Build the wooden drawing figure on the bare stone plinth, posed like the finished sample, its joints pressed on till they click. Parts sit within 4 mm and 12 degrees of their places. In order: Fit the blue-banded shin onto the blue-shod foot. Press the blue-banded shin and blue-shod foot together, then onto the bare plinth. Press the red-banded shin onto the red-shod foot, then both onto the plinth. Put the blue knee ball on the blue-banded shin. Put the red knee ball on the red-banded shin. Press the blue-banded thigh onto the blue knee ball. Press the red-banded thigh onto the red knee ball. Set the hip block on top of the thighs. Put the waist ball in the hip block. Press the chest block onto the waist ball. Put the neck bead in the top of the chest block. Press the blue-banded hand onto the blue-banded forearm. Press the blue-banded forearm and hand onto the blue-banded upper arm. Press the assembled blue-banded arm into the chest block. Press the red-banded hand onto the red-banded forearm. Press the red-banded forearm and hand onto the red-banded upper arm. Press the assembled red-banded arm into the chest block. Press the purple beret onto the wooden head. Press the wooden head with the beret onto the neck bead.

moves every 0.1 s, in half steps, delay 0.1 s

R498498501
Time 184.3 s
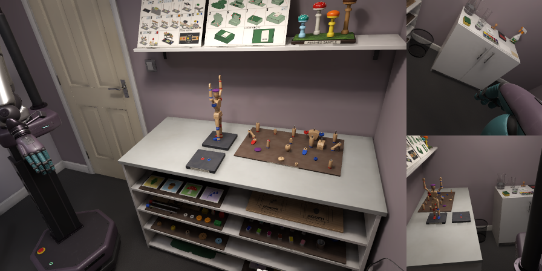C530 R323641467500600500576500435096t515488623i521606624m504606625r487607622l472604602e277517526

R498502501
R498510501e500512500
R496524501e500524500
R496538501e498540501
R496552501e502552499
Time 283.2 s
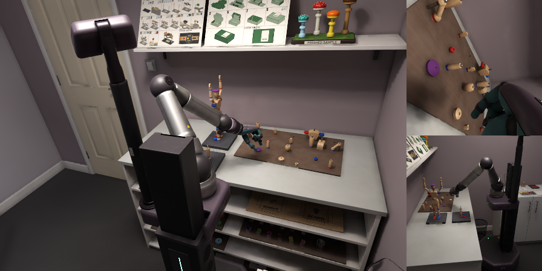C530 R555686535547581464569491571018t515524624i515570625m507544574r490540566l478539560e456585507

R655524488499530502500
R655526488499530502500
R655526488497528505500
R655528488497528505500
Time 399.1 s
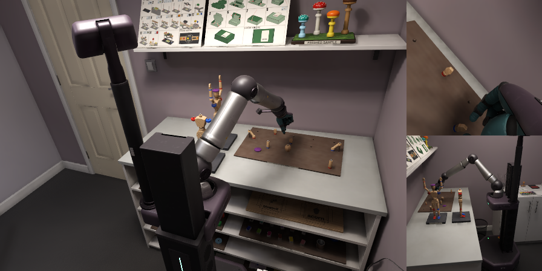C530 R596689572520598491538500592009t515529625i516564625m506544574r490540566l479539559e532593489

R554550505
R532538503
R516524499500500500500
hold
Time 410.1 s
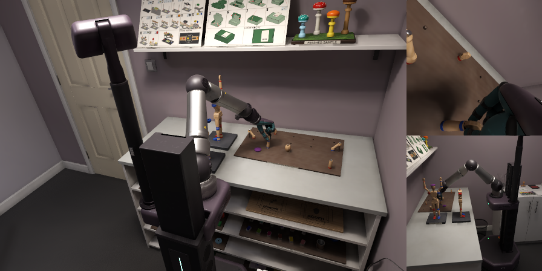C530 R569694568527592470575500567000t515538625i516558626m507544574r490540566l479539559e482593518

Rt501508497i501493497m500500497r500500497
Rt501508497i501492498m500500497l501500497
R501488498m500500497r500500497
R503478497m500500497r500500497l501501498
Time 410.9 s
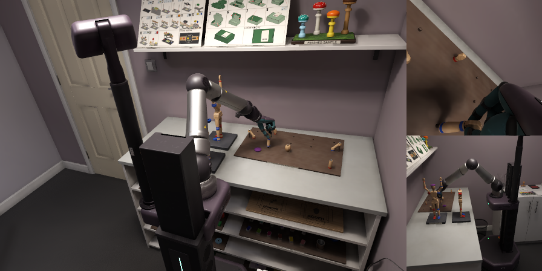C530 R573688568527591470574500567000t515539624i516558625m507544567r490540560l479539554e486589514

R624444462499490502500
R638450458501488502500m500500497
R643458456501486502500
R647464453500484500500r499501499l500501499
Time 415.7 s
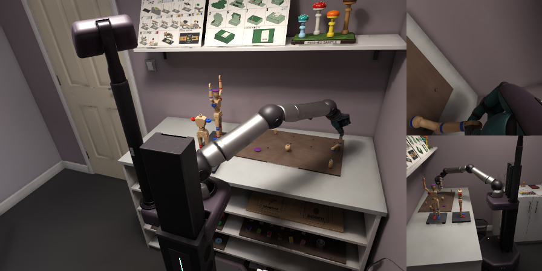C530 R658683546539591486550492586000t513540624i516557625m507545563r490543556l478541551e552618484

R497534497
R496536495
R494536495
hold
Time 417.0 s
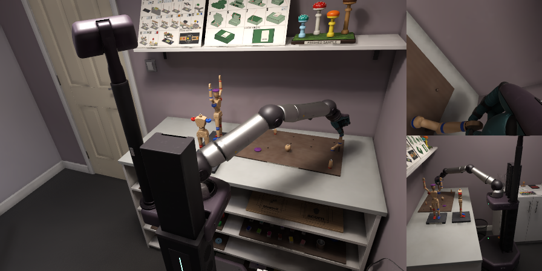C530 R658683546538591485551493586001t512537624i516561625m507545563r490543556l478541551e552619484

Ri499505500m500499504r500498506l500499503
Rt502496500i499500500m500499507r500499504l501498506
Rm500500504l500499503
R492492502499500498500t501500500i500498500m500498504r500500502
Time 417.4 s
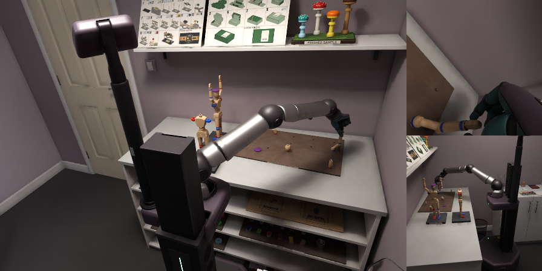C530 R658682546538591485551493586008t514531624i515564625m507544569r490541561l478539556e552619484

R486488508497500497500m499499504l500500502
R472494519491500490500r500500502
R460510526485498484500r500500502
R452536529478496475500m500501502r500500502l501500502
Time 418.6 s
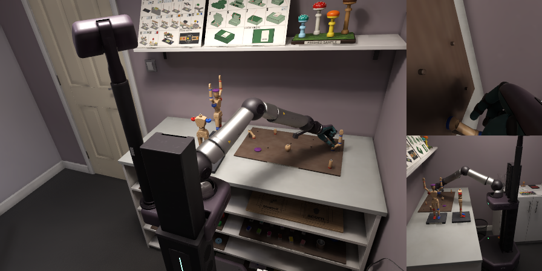C530 R651702549563571468546500589014t515526624i515567625m506543574r490540566l479539560e538620506

hold
hold
hold
hold
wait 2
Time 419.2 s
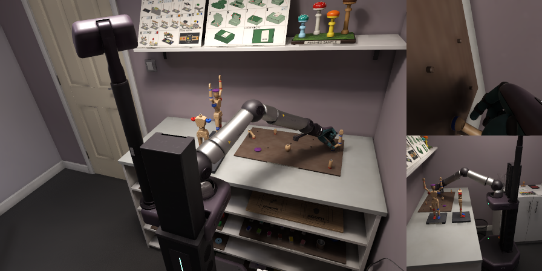C530 R652703549563570468546500589014t515526624i515567625m506543574r490540566l479539560e538622507

R499498496
hold
hold
R499498498
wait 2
R498510499500498500500
R498520501499496498500t500505500i500495500
R498520501
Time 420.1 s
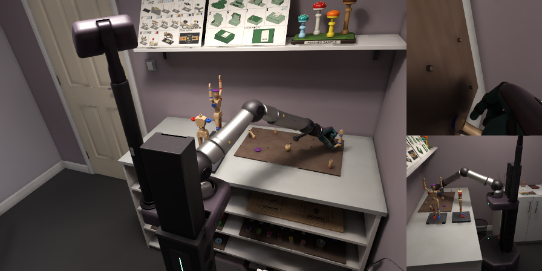C530 R652704549563570468545500589014t515526624i515567625m506543574r490540566l479539560e539622507

R498514501i500495500
Rt500504500i500495500
Ri500495500
Rt500503500i501495500
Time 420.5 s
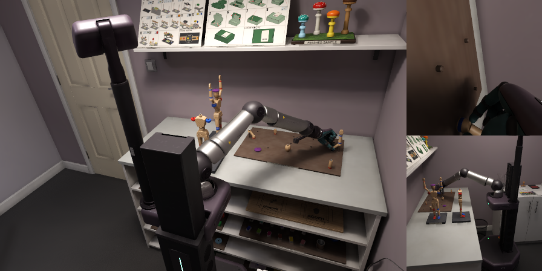C530 R652706549564570469544500590005t515532624i516561626m506543574r490540566l479539560e539624507

Rt500499500i500498500
Rt501504499i501494498m500500499r500500499l500500499
Rt501509497i502490496m500500497r500500497l500500497
Rt501513496i502487495l501500497
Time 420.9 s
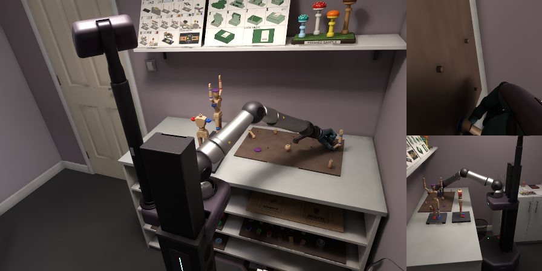C530 R652706549564570469544500590003t515533624i516558625m506543573r490540565l479539558e539624507

Rt501513496i502487495m500500497r500500497
Rt501514496i502485495m500500497r500500497l501501498
Rt501512496i502487495m500500497l501500498
Rt502513496i503485495m500500497r500500497l500500498
Rt502515495i503484494m500500497l500500498
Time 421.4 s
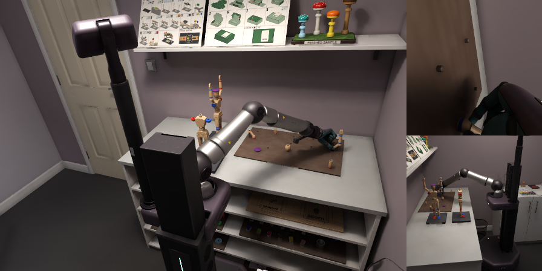C530 R652706549564570469544500590001t515534624i516558625m506544568r490540560l479539554e539624507

Rm500500497r500501497l500500498
Rm500500497l500501498
R498498499t502514495m500500497r500501498l500501498
R498488499
R493476498
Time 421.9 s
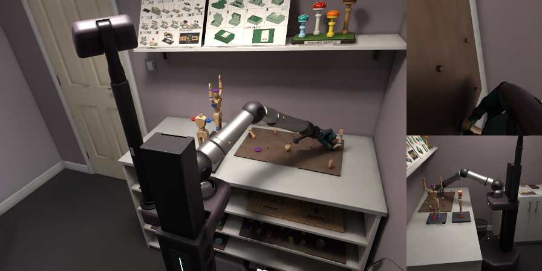C530 R652706549564570469544500590001t515535624i516558626m506544564r490541557l478541552e539623507

R478460496501500504500m500501498r500501499l500501499
R459444495502498508500
R429432492503496512500t501509497i502489496
R404424491506494515500t500505499i500493498r499502499
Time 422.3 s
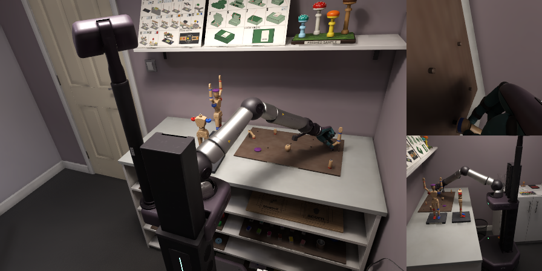C530 R647700549562572469544500590002t516534624i517558625m506545562r490542556l478542551e537615505

R383420491507494517500m500500501
R369420493507494517500t501508498i501492497
R362424492504494515500t502510497i502490496
R360426493504494515500t502512496i502489496
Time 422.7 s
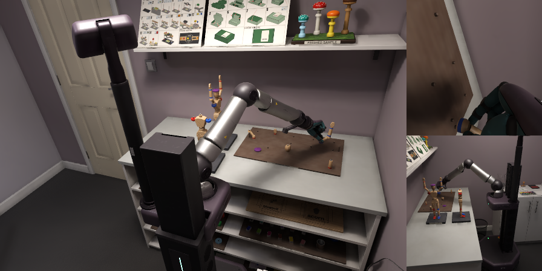C530 R629688547557578474541501591003t515533624i516558625m507545563r490543556l478542551e527596498

R358428494504494513500t502514495i502487495
R358430494504496513500t501515495i502486495m500500499
R357434494503496512500t501515495i502485494
R357436494503498510500
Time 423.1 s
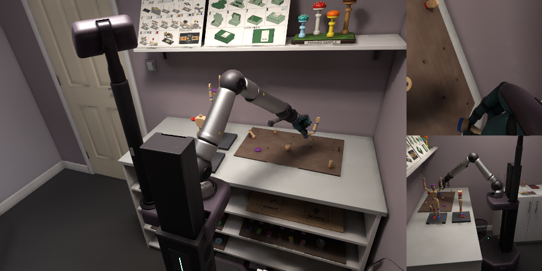C530 R608678546553582477538501593002t515534624i516558625m507545563r490543556l478542551e514581492

R357438494502498508500t502515495
R357438494502498508500
R357440494
R357442494
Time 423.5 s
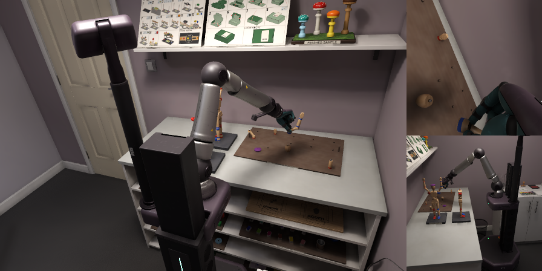C530 R584668545550584479536501593002t515534624i516557625m507545562r490543556l478542551e497571486

R355444497499498502500
R356444499
R358446498
R360446497500500500500e416474418
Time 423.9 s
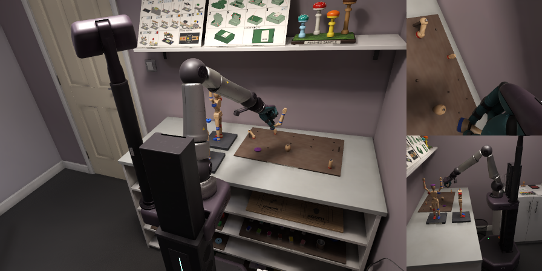C530 R565660545550584479535502593002t515534624i516557625m507545562r490543556l478542551e479566478

R358448498499500498500e439478405
R356448499499500496500
R354450499498500494500
R354450501498502492500
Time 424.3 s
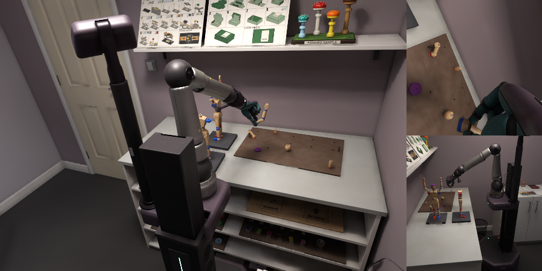C530 R543653544551583479535502594002t515534624i516557625m507545562r490543556l478542551e471562462

R354450501497502490500
R355450503497502490500
R353450503497502488500
R351452502496502487500
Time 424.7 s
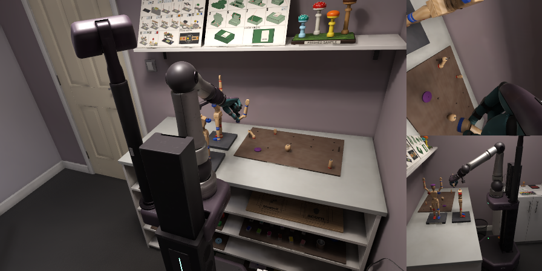C530 R521645544555580478536501593002t516534624i516557625m507545562r490543556l478542551e477561451

R351454502496504485500
R355458503493504483500
R371466502493504483500
R394476500494504485500
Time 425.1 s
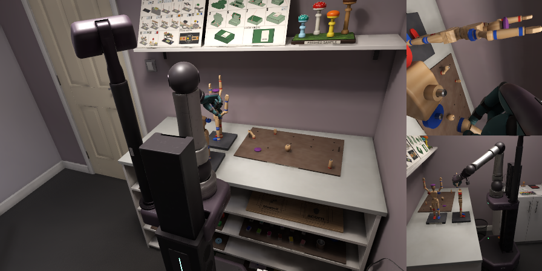C530 R500639544561575475538500593002t516534624i516557625m507545562r490543556l478542551e476561452

R422488498495504489500
R449498498495502491500t501514495i502487495
R472502498t501508497i501492497
R487502498t501506498i501494498
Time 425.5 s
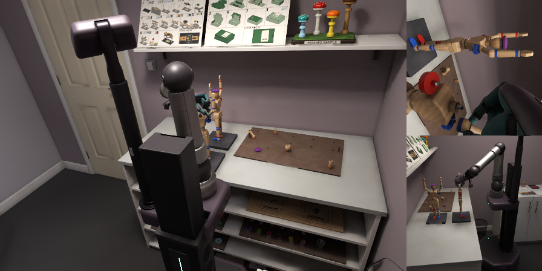C530 R490637544565571472539500592002t515534624i516558625m507545562r490543556l478542551e471562455

Rm500500501
Rr500500501
hold
hold
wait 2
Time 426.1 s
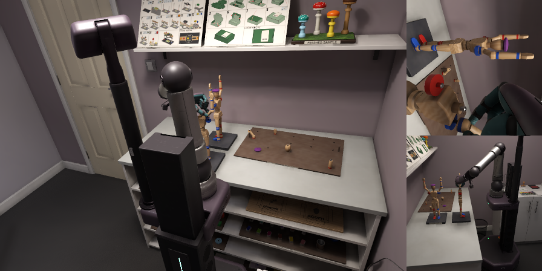C530 R489638544566570472539500592003t516533624i516558625m507545563r490543557l478542551e471562455

R504500499
hold
hold
R503500497
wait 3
R502502501501502498500
R501504504499502496500
R503508503498502494500
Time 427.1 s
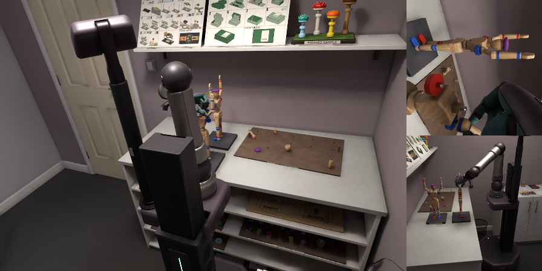C530 R489638544566570472539500592003t516533624i516558625m507545563r490543557l478542551e470562456

R504508501
R506510498
R503510497
hold
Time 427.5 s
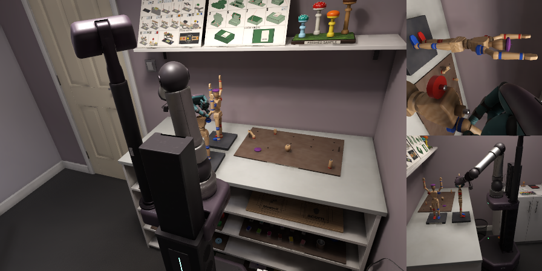C530 R490639545567568471540500592003t516533624i516558625m507545563r490543557l478542551e469562457

hold
hold
hold
R502500499t500508498i501492498l501500501
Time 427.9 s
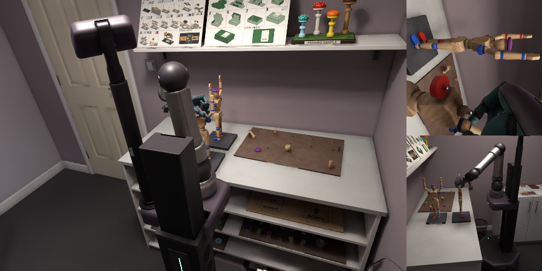C530 R490640545567568471540500592003t516533624i516558625m507545563r490543557l478542551e468562458

R502502499500502500500t500510497i501491497
R502504499t501510497i502490497r500500499
R501506498t501510497
R499508498l500500499
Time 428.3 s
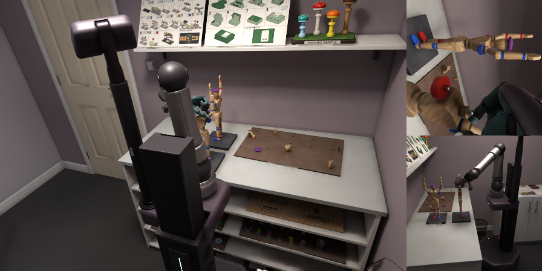C530 R490640545567568470541500591002t515534624i516558625m507545563r490543556l478542551e468562458

R499512496
R497514497t502513496i502487495
R497518497498500501500t503515495i503484494
R497518497t504518494i503482493m500500499
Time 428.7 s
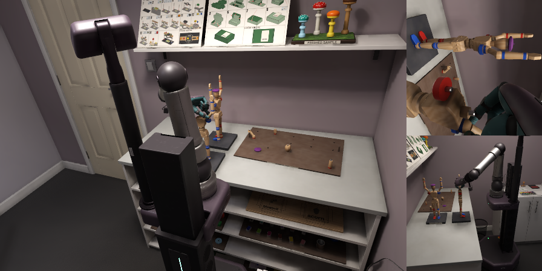C530 R489641545567568470541500591002t513534623i516558625m507545563r490543556l478542551e467562459

R499520498t505520493i504480492
Rt504522492i504477490
Rt504523491i503475488
Rt506523492
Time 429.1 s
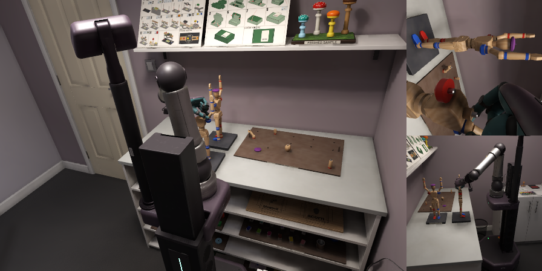C530 R489642545567568470541500591003t509535623i517560626m507545562r490543556l478542551e466562460

Rt509522492
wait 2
R501504498
R503500497t507517494i502480492
R503496497t502506499i500493498
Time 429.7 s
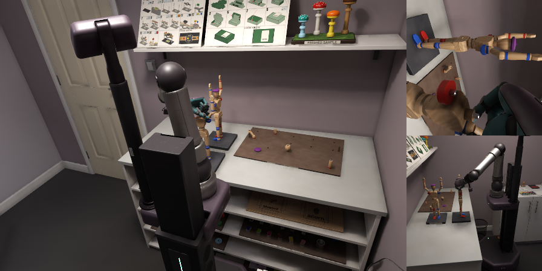C530 R489642545567568470541500591003t510534623i518560626m507545562r490543556l478542551e466562460

R505494496t499499500i499501500
Rt499497500i499503500
Rt499495500i500504500
Rt500496500
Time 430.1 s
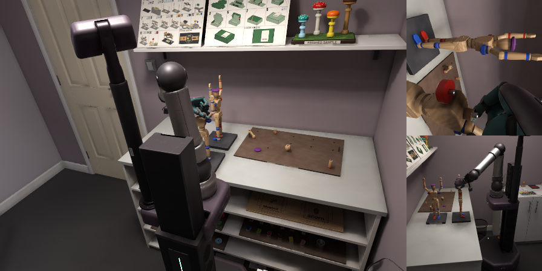C530 R490642545567568470541501591008t509531623i517564626m507545562r490543556l478542551e467562459

Rt502498500i500503499m500499503r500499502l500499501
Rt504499500i499501499m500498507r500497504l501498505
R500498500t504499501m500498507r500499505l500499504
R497488503t503499501i498500500m500500506r500499503l501498504
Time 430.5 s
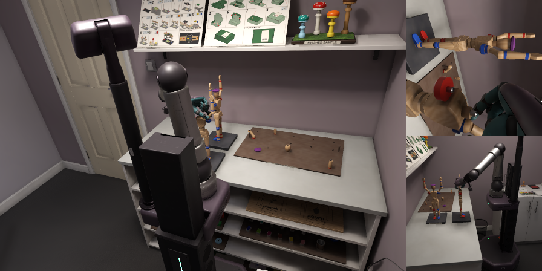C530 R490641545567568470541501591010t513529624i516566625m507543568r490541560l478540554e467562459

R493476506501500502500t502499501m500501505r500500502l501499504
R497460520504498507500r500500502l501499504
R510448533508498514500r500500502l500501503
R539452549514496525500m499500502r500500502l500500502
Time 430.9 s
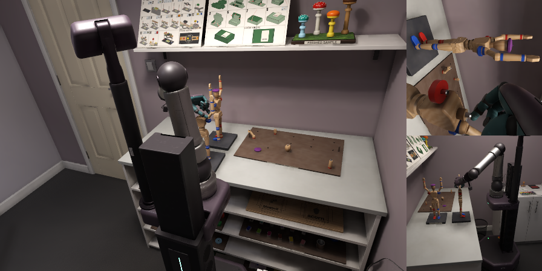C530 R489638547566569470540501591012t514528624i515566625m507544573r490541562l479539558e468562458

R570464563519496536500t500501500i500499500r500499503
R602486570521496542500t501508498i501493498m499500500l501500500
R621504573523496543500t500501500i500499500m500500501
R632520572523496543500t501508498i501492498m500500499r500500499
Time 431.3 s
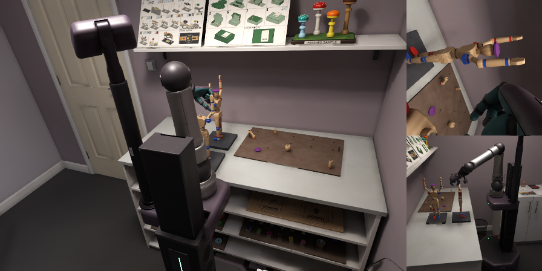C530 R498634556553582477539501592006t515532624i516563625m506543574r490540565l479539559e471562458

R635530571522498539500t501514496i502486496m501500497r500500497l500500497
R639538568521498537500t500497501i499502501m500501500r500500501l500500501
R638546566520500534500m500500501l500500501
R639554563520500532500r500500502
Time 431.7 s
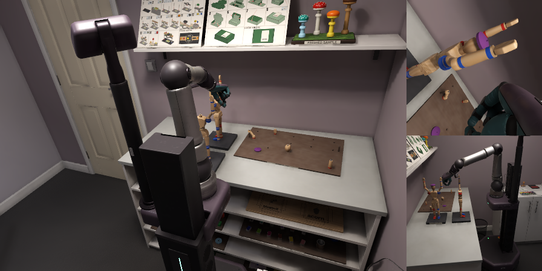C530 R516639568534593486538500593000t515536623i516558624m506544573r490540565l479539559e470563469

R638558560517500528500m500500501
R636564558516500527500t500499500i500501500
R633570557514502525500
R631574555513502523500
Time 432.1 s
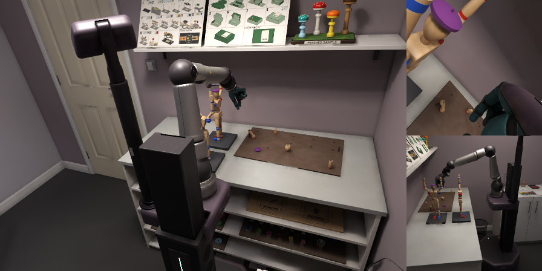C530 R536648578520598493538499593009t515529625i515564626m506544574r490540566l479539559e478568484

R628580554511502522500
R624584553510504520500
R622588552509504518500e610576578
R619590551508504514500e607584575
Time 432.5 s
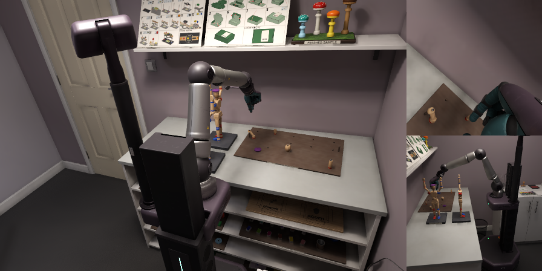C530 R556661589508600498540499592009t515529624i515564626m506544574r490540566l479539559e495577497

R615594550506504513500e606594569
R612598548505504511500
R607602546505506509500
R602606543504506505500
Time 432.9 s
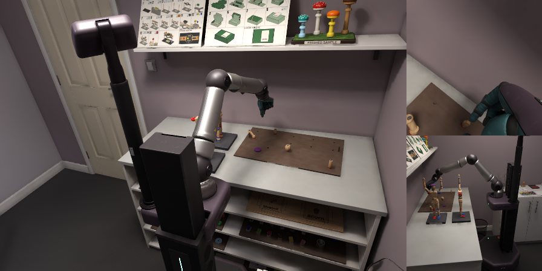C530 R573675597501600500542499591009t515529624i515564626m506544574r490540566l479539559e510591508

R591608540501506504500
R574600532501506502500
R555586525
R534566515
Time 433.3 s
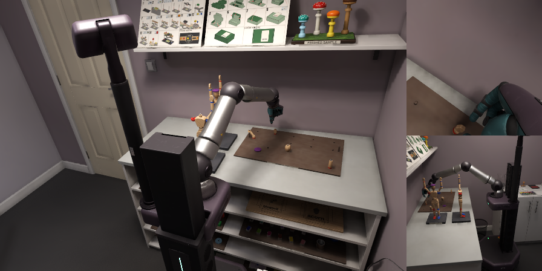C530 R586690603499600500545500590009t515529624i515564626m506544574r490540566l479539559e521608515

R519548509
R507530504
hold
hold
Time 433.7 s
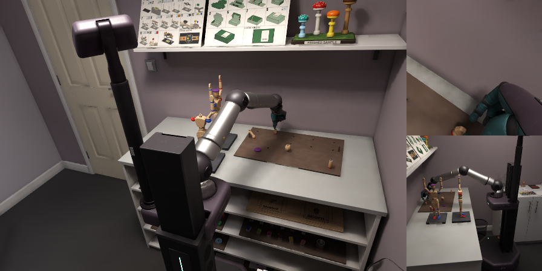C530 R588697605499600500545500589009t515529624i515564626m506544574r490540566l479539559e523614517

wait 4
R498498499
hold
hold
R498508499
R498520499500502500500
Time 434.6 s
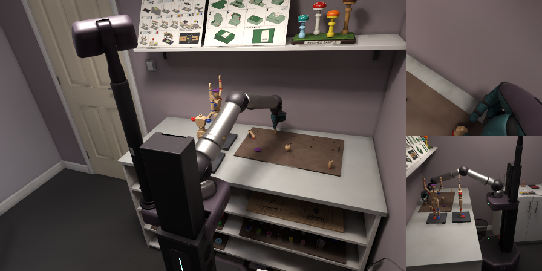C530 R588697605500600501545500589009t515529624i515564626m506544574r490540566l479539559e523614517

R498534499
R498540499500504500500
R498538499
R498532499499502498500
